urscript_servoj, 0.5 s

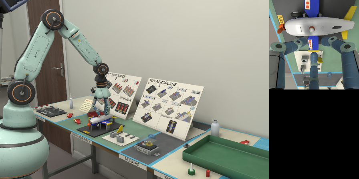R joints 19 13 122 5 36 8, 358 -128 107, 1 0 -100, 85 -52 1, 35, tips 0 -26 146, 22 13 147, -22 12 147. Torso joints 239. Base. Camera -476 -1157 518, 72 67 -21, 68 -73 -2
servoj([0.3298, 0.2268, 2.1251, 0.0898, 0.6290, 0.1474])
rq_move(192)
set_thumb([0.000, -0.026, 0.146])
set_index([0.022, 0.013, 0.147])
set_middle([-0.022, 0.012, 0.147])
set_torso([0.239])
set_base([0.000, 0.000, 0.0000])

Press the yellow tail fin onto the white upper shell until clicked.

servoj([0.4857, 0.3266, 1.9962, 0.1267, 0.6730, 0.6322])
set_middle([-0.022, 0.013, 0.147])
